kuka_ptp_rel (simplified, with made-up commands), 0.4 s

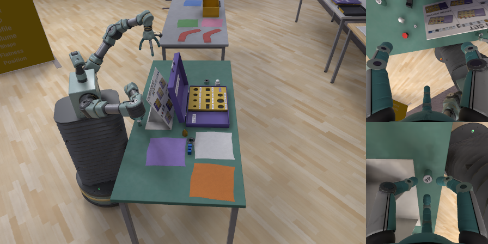R joints 110 41 -103 140 -112 95 118, 337 -160 86, 5 0 -100, -65 76 -3, 44, tips 0 -30 147, 26 15 147, -26 15 147. L joints 138 15 -119 50 -102 142 -115, 525 178 411, 0 0 -100, 0 -100 0, 142, tips 0 82 147, 71 -41 147, -71 -41 147. Torso joints 252. Base. Camera 280 -1727 1354, 18 73 -66, 96 -27 -4

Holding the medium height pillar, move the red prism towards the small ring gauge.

R: PTP_REL {A1 -4.52, A2 -0.41, A3 -2.78, A4 0.42, A5 -6.10, A6 -1.71, A7 2.40}
L: PTP_REL {A1 0.03, A2 0.04, A3 0.03, A4 0.08, A5 0.00, A6 -0.02, A7 0.06}
